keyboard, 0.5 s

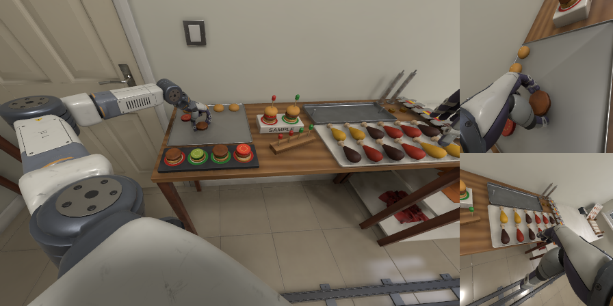R 460 209 276, 0 100 0, 61 0 79, 96, tips 15 -12 123, 21 106 124, 4 106 125, -13 107 122, -28 104 102. L -133 453 605, 0 100 0, -66 0 -75, 62, tips 15 -7 125, 24 -84 125, 6 -85 125, -10 -40 66, -21 -39 60. Base. Head 38 47. Camera 473, 0 73 68, 100 0 0

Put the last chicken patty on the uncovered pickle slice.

L> f1 x10 index 0 6 0 middle 0 3 0
